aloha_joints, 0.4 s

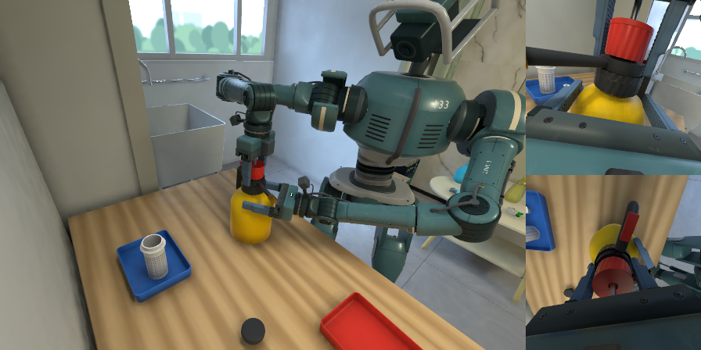R joints 129 90 -120 133 -85 96 146, 303 -351 198, 1 -1 -100, -98 22 -1, 59. L joints 64 -13 -110 78 -74 -24 -37, 303 -350 140, 9 -100 3, -100 -9 0, 106. Torso joints 432. Base. Camera 851 -161 534, -83 -25 -50, -33 94 7
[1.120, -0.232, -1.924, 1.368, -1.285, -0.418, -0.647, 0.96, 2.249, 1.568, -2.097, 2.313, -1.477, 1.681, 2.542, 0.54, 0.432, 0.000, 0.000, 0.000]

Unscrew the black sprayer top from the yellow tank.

[1.118, -0.236, -1.931, 1.355, -1.278, -0.406, -0.648, 0.91, 2.204, 1.575, -2.074, 2.308, -1.485, 1.667, 2.096, 0.45, 0.431, 0.000, 0.000, 0.000]
